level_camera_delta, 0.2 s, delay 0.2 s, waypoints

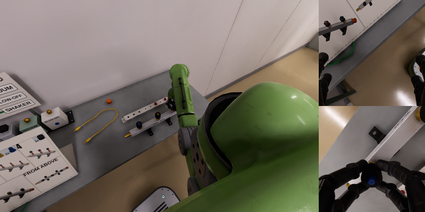R 94 636 494, 0 100 0, -96 0 28, 10, tips 19 -13 147, 18 13 146, -18 12 147, -18 -11 146. L -534 637 -85, -3 79 61, 97 18 -19, 126, tips 18 74 147, 18 -74 147, -18 -74 147, -18 74 147. Base. Head -37 52. Camera 746, 0 79 62, 100 0 0

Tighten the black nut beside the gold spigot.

R499500499500607501499t500501500i500501500m500499500r500501499 L500500500500500500500 B500501500
